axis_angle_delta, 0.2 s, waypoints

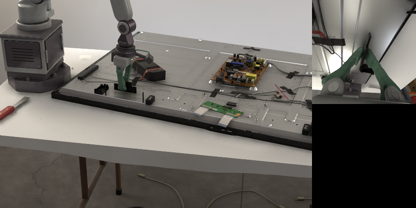R 359 -119 63, -9 3 -100, -23 -97 -1, 3. Camera 772 -1706 809, -17 88 -45, 98 18 0

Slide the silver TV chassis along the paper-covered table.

position: 0.0 0.3 0.1; rotation: 0.17 0.95 0.25 0.6; gripper: 3.3
